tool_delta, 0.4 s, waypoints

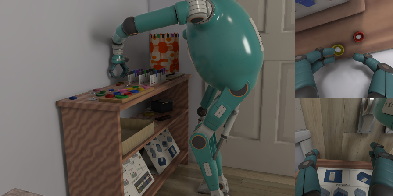R 354 730 1872, 0 100 -1, -30 -1 -95, 126, tips 0 -75 146, 12 74 147, -12 74 147. L -185 235 1773, -2 100 1, -68 -1 -73, 40, tips 0 29 130, 12 -28 131, -12 -28 131. Base. Camera 995, -1 20 98, 100 3 0

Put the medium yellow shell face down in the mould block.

R500500500i500500500m500500500 L494482506501500500500t500500500i500500500m500500500 B500500500
